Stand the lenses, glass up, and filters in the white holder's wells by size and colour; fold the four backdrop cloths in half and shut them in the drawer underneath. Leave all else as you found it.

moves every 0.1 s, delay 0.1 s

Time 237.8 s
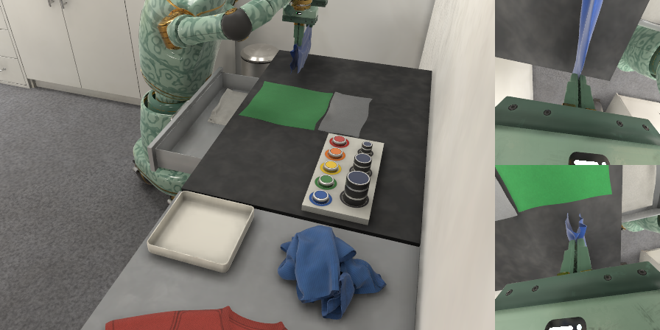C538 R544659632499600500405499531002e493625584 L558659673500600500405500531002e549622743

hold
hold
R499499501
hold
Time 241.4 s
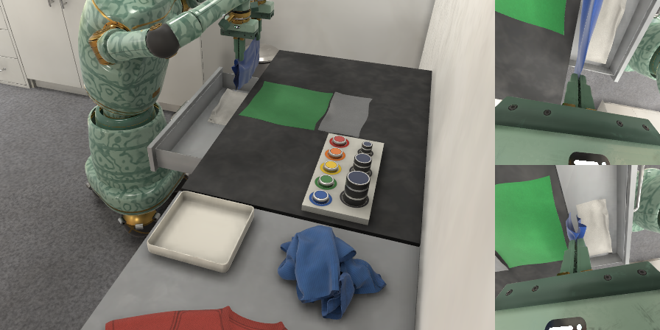C538 R494659601499600500405499530002e444625553 L508660642500600500405500531002e499621712

hold
hold
hold
hold
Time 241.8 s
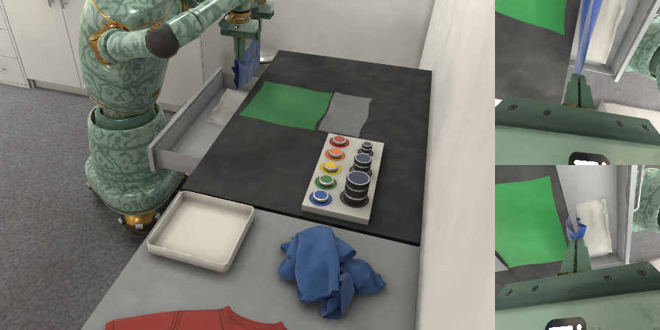C538 R494659601499600500405499530002e444625553 L508660642500600500405500531002e499621712

hold
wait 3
R499503500 L499503500
R499507500 L499507500
R499511500 L499511500
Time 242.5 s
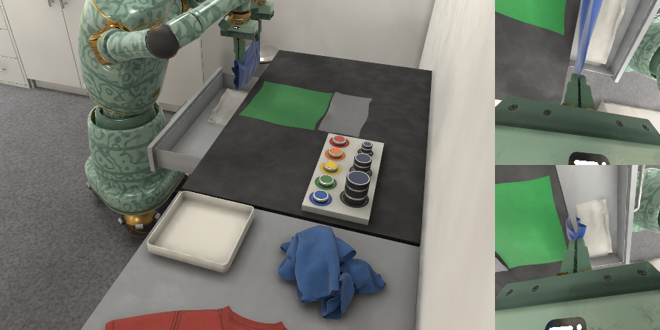C538 R494660601500600500405500530002e444625553 L508661642500600500405500531002e500622712

R499514500 L499513500
R498516500 L499516500
R498518500 L499518500
R498519500 L499519500
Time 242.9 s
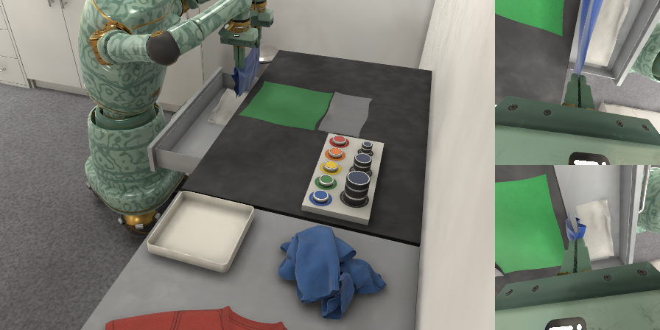C538 R494668601499600500405499530002e444631551 L508668642500600500405500531002e502627712

R498520500 L498519500
R498519500 L498519500
R498519500 L499518499
R499519500 L499518499
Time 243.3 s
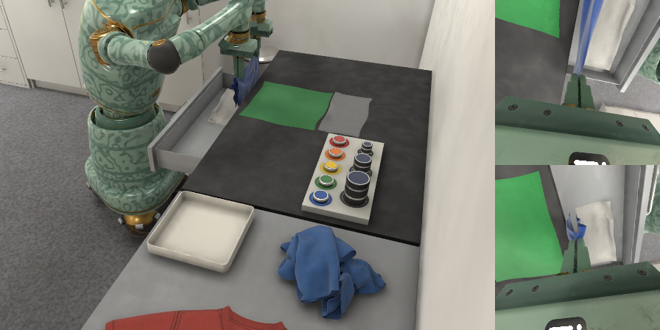C538 R493677601499600500405499531002e444636549 L508677642500600500405500530002e503633713

R499519500 L498519500
R498519500 L498519500500501500500
R498519499 L498518500
R497519500 L497519500
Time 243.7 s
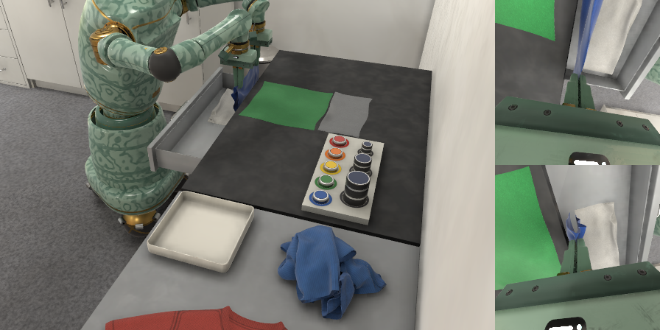C538 R493686600499600500405499531002e444642548 L507686641500600500405500531002e504639713

R495519501 L496519501
R493517502500501499500 L493517502
R490515503 L490515504499500499500
R488512505500500499500 L488513505
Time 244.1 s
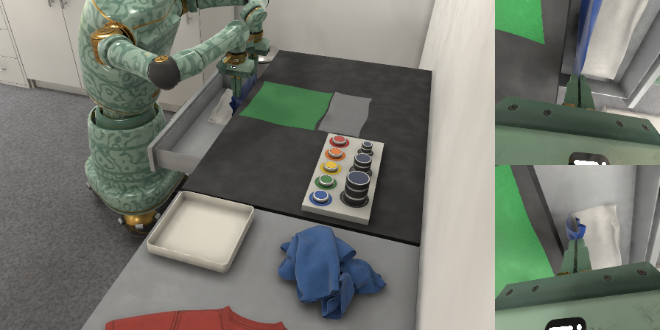C538 R490694601500600500405500531002e443647546 L504694642500600500405500531002e505644714

R487512505 L486512505e501511505
R486512505500500499500 L485512505500500499500
R486512505e496512497 L486513505
R486511505499500499500e497512498 L486512505500500499500
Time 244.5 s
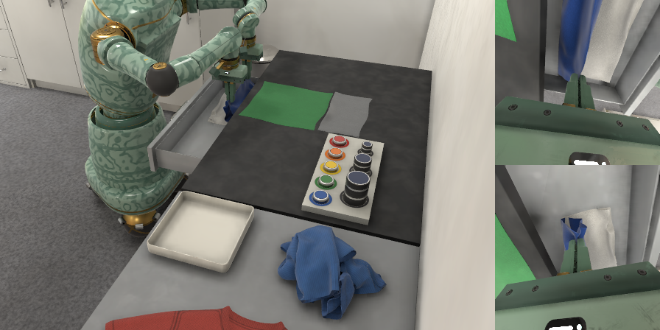C538 R486699603501600500405501531002e442650545 L499699644502600500405502531002e505647716

R486511505499500498500 L486513505499500499500
R486511505 L486513505
R486511505500500499500 L486512505500500499500
R486512505499500499500 L486513505500500498500
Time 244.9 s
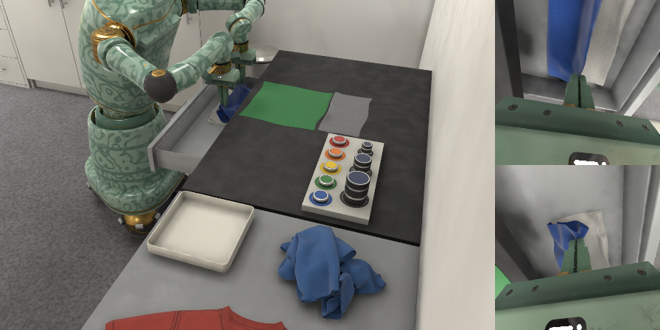C538 R480704605504600499405504531002e440655544 L493705646503600499405503531002e505651717

R487512505499500499500 L486513505
R487512505500500499500 L486513505499500499500
R486511504500500498500 L486513505499500498500
R487510504 L487512505
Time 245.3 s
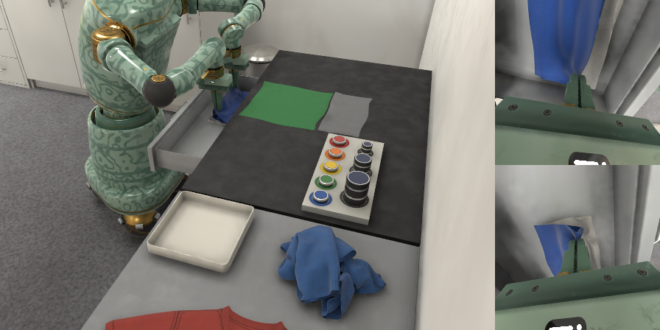C538 R474710607506600498405506531002e439658543 L487711648505600498405506531002e505654718

R488510504500500499500 L488511504500500499500
R490508504 L489509504500500499500
R491506503500499499500 L491507503
R494505502 L493505502499500499500
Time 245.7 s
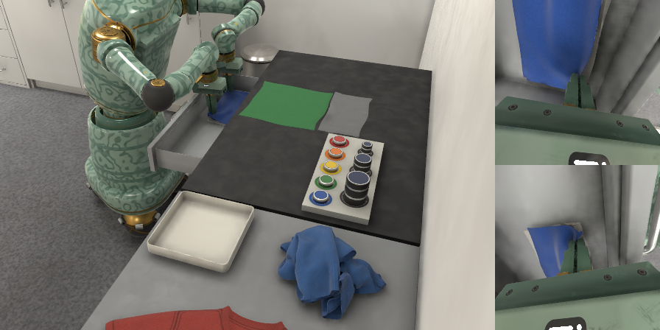C538 R469715609508600498405508531002e437662542 L482716650508600498405508531002e505657718

R496504502 L495503502
L498502501
hold
R499499500
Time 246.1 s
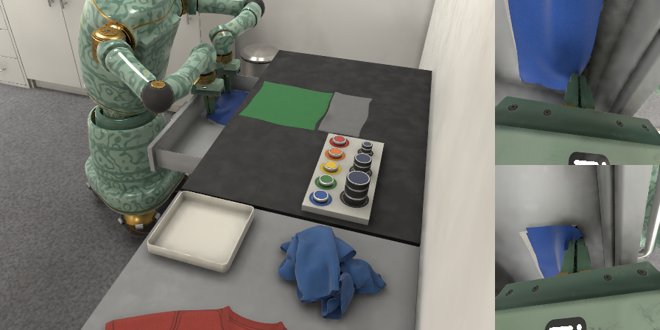C538 R468716609508600498405508530002e437663543 L481717650508600497405509531002e505658718

hold
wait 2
R499499500499501500510 L499499501500500500510
R498499501499501499517 L498498501500500500516
R498498501
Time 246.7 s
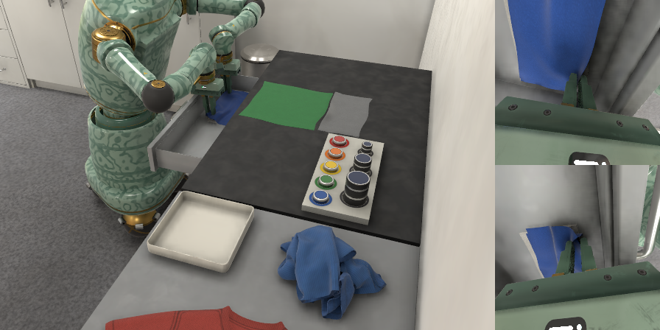C538 R468715609508600497405509531019e437662543 L481717650508600497405508531018e505658718

R498498501500499500507 L499498500500500500506
R498498501 L499498500
hold
R498499500
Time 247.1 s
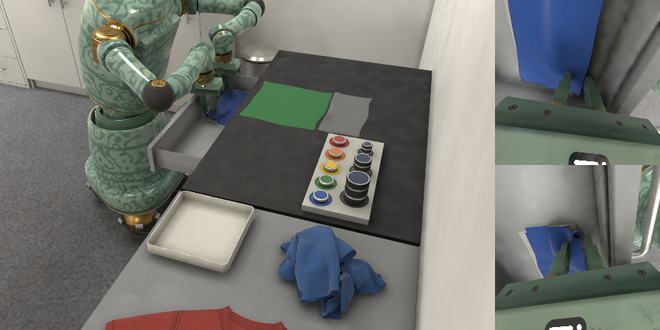C538 R467715609508600497405509530026e438662543 L480717650508600497405508531024e505658718

hold
hold
hold
R500495500 L499494501
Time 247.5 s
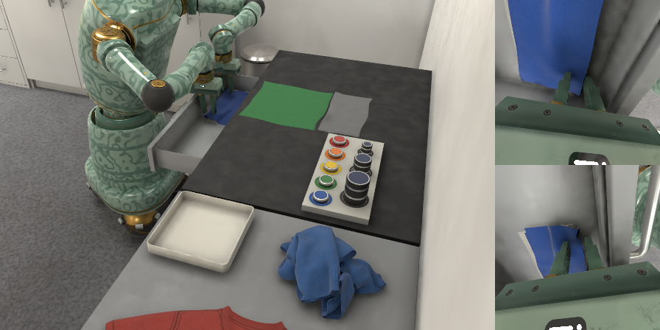C538 R467715609508600497405509530026e437662543 L480717650508600497405508531024e505658718

R500489500 L499488501
R500482500 L500483500
R500478500 L500478500e501486499
R501472500500501501500 L500472500501500501500
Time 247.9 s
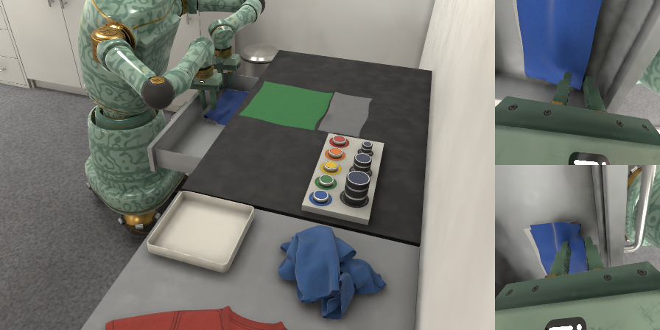C538 R467708609509600497405509530026e438658542 L480710650508600497405509531024e505652718

R501468500501501502500 L501467500501500502500
R502464499501500504500 L503463499502500503500
R504463498501500505503 L505462498502500504504
R510466496501501504500 L510466496501500504500
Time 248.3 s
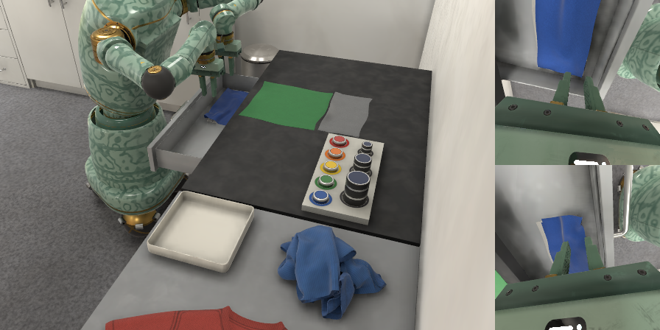C538 R468695609504600498405505531026e439651543 L481696650504600499405505531024e505643718

R516470493501501503508 L516470493501500504506
R523476489 L524475490
R528481487500500501505 L529480487501500500506
R529484487 L529483487e499497490
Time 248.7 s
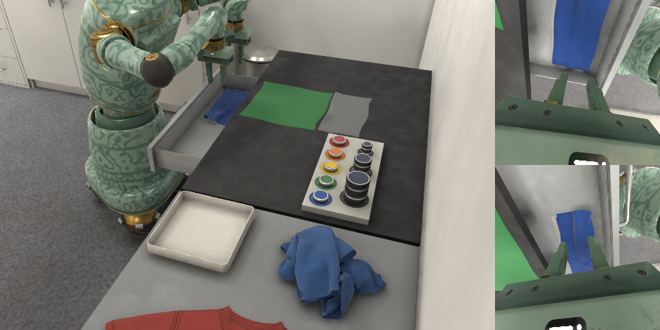C538 R476683605500600500405500532041e440642544 L490684647500600500405500531040e504635718

R528485487499500499504 L528485488500500499504
R524488488499500499500 L524487490
R520490491 L520490491
R515493493 L515492493
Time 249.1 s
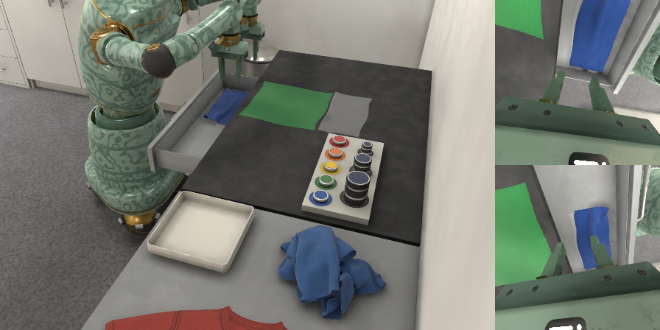C538 R488677600500600500405500532045e441637546 L502677642500600501405500531044e503633713

R510494495 L510494496
R505497498 L505496498
R501499500 L501498499499500500503
L500500500
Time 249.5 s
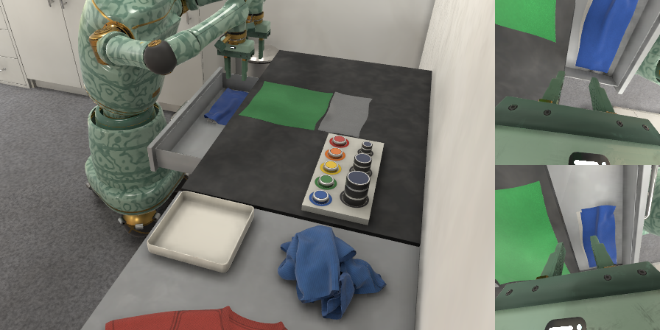C538 R492675598500600499405500532045e442634547 L506675640500600500405500531047e503632711

hold
hold
hold
B501498500
B503492500
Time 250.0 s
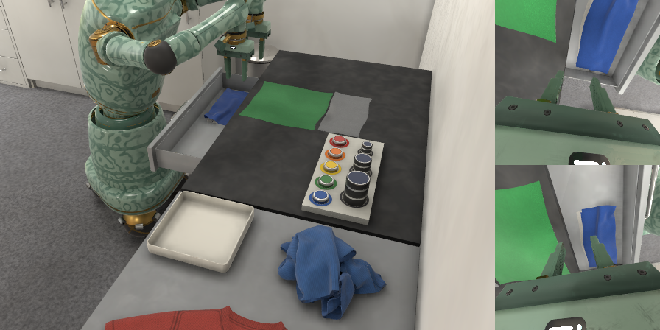C538 R491675598500600499405501532045e442634547 L506676640500600500405500531047e503633711

B506483500
L499499499 B509476500
B511471500
B512467500
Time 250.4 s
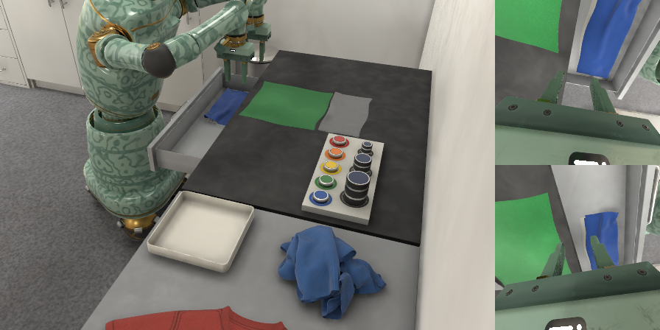C538 R492675589500600499405501532045e442634537 L506676631500600500405500531047e503633701

B513466500
B512468500
B510472500
B508478500
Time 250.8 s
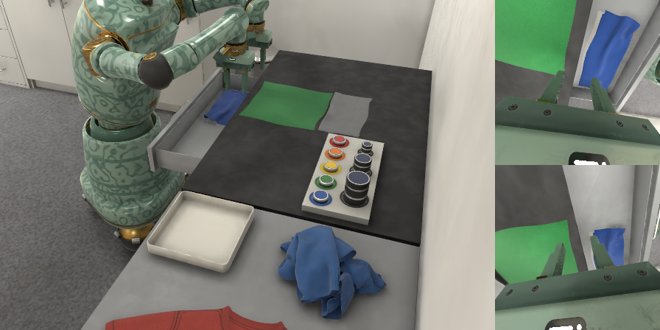C538 R492675574500600499405500532045e443635522 L507676616500600500405500531047e504633686

B506486499
B503494499
hold
hold
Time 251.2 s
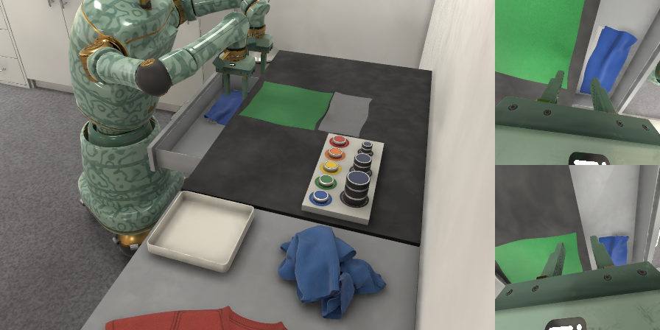C538 R493675569500600499405500532045e443635518 L507676610500600500405500532047e504633682

hold
hold
hold
R501499500 L501499500
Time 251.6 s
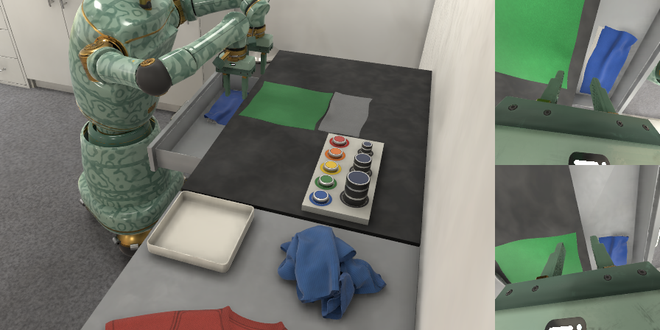C538 R493675569500600499405501532045e443634518 L507676610500600500405500532047e504633682

R508500500 L508500500
R517501499 L517502499
R528503499 L528503498
R536503498 L537503497
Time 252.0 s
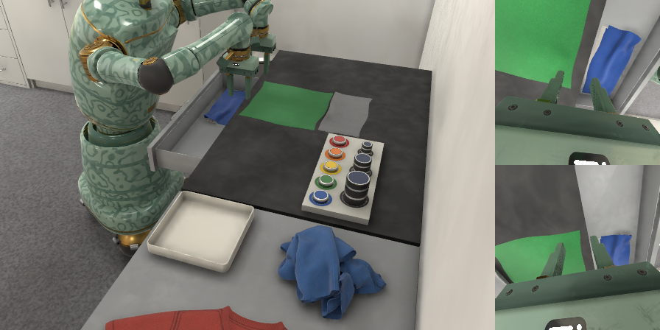C538 R498675568500600499405500532045e446634522 L512676610500600500405500532047e504634680

R540504498 L542504497
R540503498 L541504498500501499500
R536503498 L536503498
R530502498500500499500 L530502498
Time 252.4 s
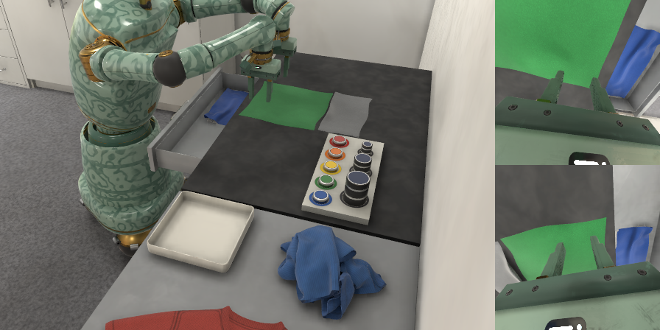C538 R513677568499600500405500532045e453634530 L528678609499600500405499532047e504637676

R522501498 L523502498
R516500499 L516501499
R508500500 L508499499
L502499500
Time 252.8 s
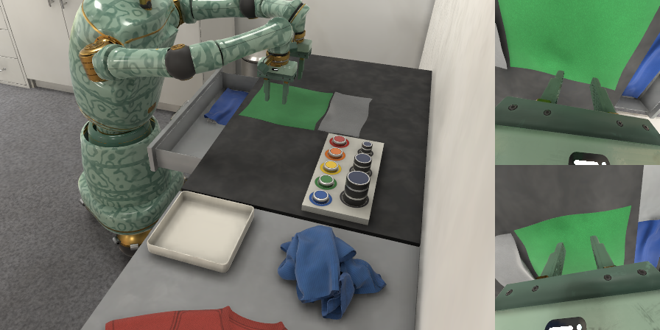C538 R525678567500600500405500532045e458634540 L539679609499600500405499532047e503639669

hold
hold
R501514498500503500500 L505513497500502500497
R503527496500505500500 L509527494500505500500
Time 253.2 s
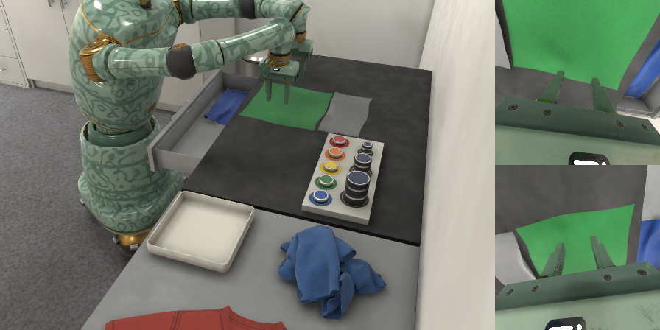C538 R525679567500600500405500533045e459635539 L540680608500600500406500533047e503641668

R503531497500504500500 L508531495
R500524499 L503524498
R498513501 L499514500
R499505500 L499506500
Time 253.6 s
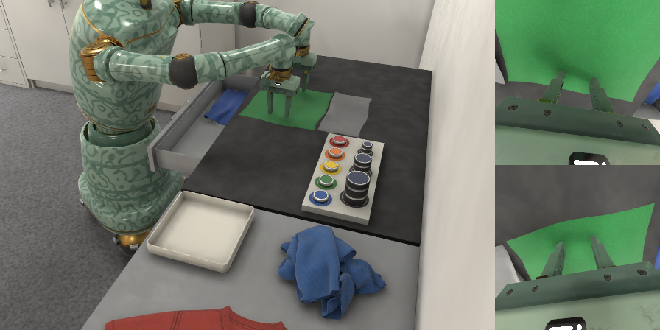C538 R526690566500600500407500537045e459641538 L543691607500600500407499537044e503647666

R500502500 L500503500
R500502500500500500497 L499502500
R500502500500500500496
hold
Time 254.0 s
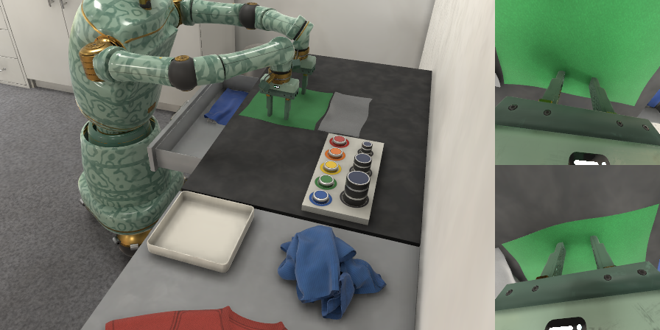C538 R526692566500600500407500537041e459642538 L543693607500600500407500536044e503648667

R500502500500500500503
hold
hold
R499502500
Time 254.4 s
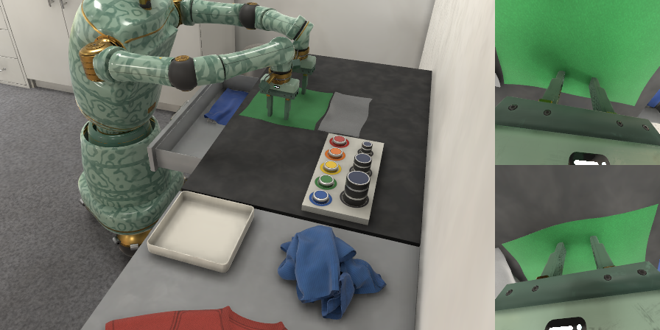C538 R526692566500600500407500537044e459642538 L543693607500600500407500537044e503648666

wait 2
R499502500500500500490 L500502500500500500490
R499502500500500500490 L500502500500500500490
hold
R500502500500500501504 L500502500500500500504
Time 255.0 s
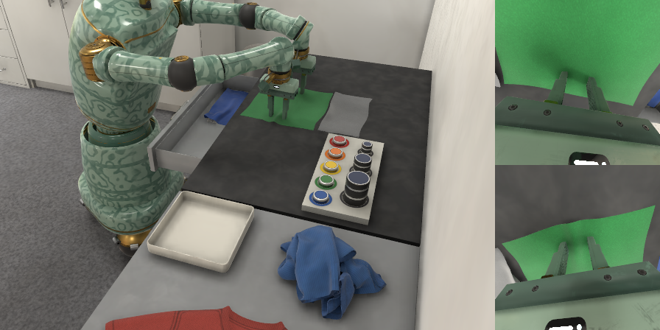C538 R526692566500600500407500537034e459642538 L543693607500600500407500537034e503648666

R500502500499500501497 L500502500500500500497
R500502499499500500500
R500502500
hold
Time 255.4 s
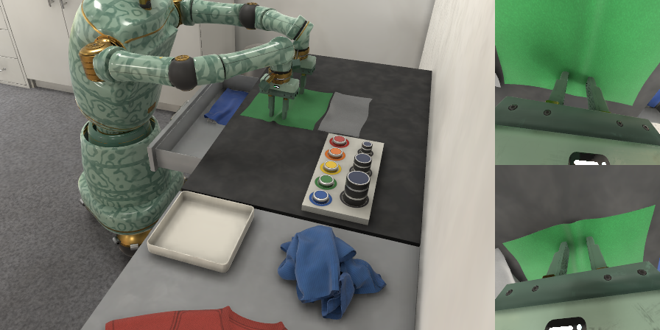C538 R526692566500600500407500537032e459642538 L543693607500600500407500537032e503648666

hold
R500502500500500500491 L500502500500500500490
L500502500500500500490
R500502500500500500503 L499502500500500500504
R500502500500500500496 L499502500500500500497
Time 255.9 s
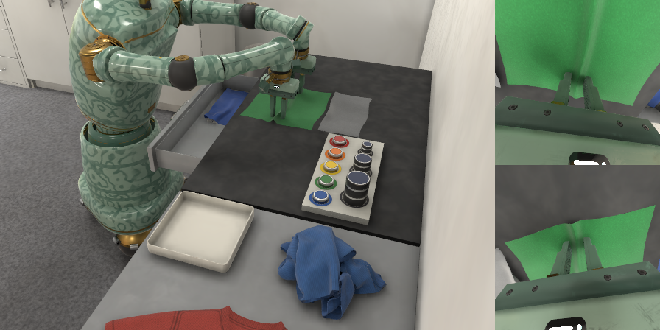C538 R526692566500600500407500537023e459642538 L543693607500600500407500537022e503648666

hold
L500502500
hold
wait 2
R500502500500500500490 L500502500500500500490
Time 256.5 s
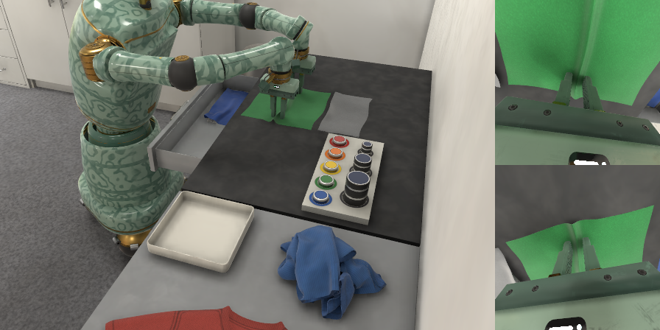C538 R526692566500600500407500537019e459642538 L543693607500600500407500537020e503648667

R500502500500500500490 L500502500500500500490
hold
R500502499500500500504 L500502500500500500503
hold
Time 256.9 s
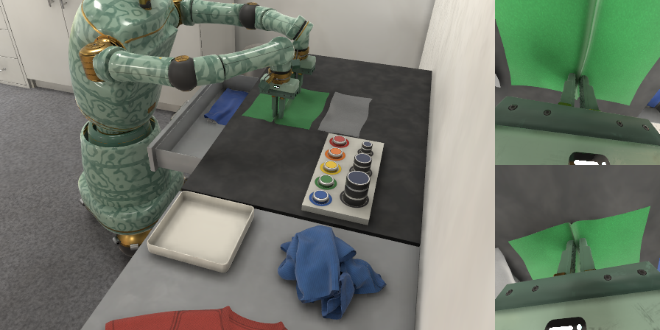C538 R526692566500600500407500537009e459642538 L543693607500600500407500537010e503648667

hold
hold
R499500500 L500500500
R499500500499499501494 L500500500500500500494
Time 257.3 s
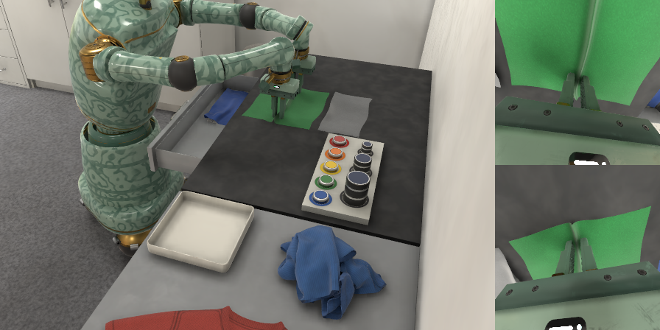C538 R526691566500600500407500537013e459642538 L543693607500600500407500537012e503648667

R499500500500499501494 L499500500500500500494
R500500500500500500495 L499500501500500500495
hold
hold
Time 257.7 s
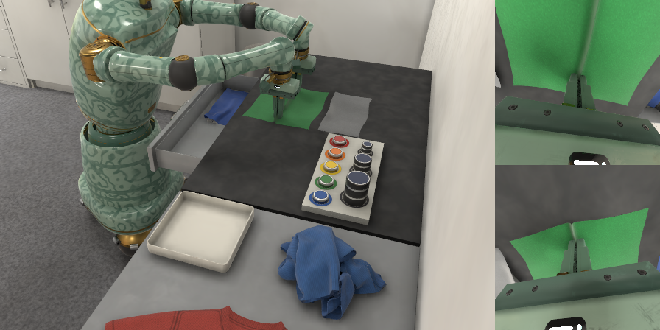C538 R526691566500600500407500537002e459642538 L543693607500600500407500537002e503648667

hold
R499499500 L500499500
R499497500 L500497500
R500494500 L499493500
R500490500 L499490500
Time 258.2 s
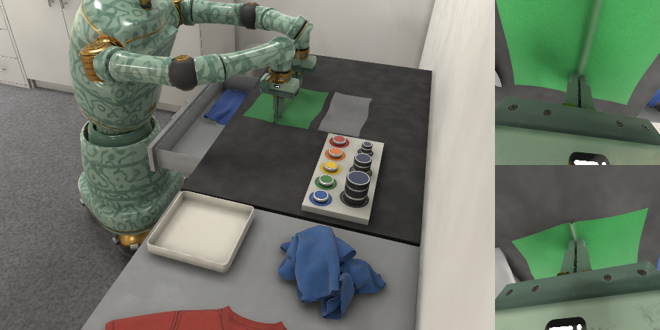C538 R526690566500600500407500537002e459641538 L543691607500600500407500537002e503647666

R499491501 L499491501
R499495501
hold
hold
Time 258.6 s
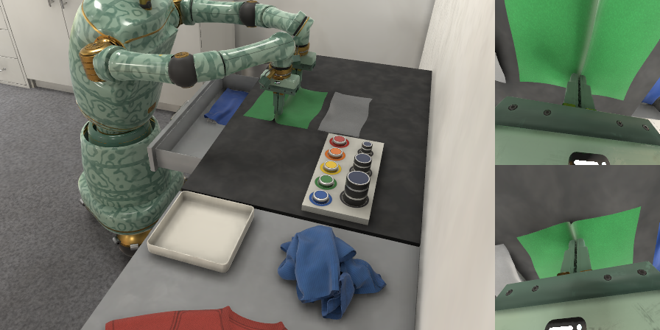C538 R526688566500600500407500537002e459639539 L543689607500600500407500537002e503646666

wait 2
R499492500 L499492500
R499485500 L499484500
R499479500 L498478501
R499476500500499500500 L498476501500499500500
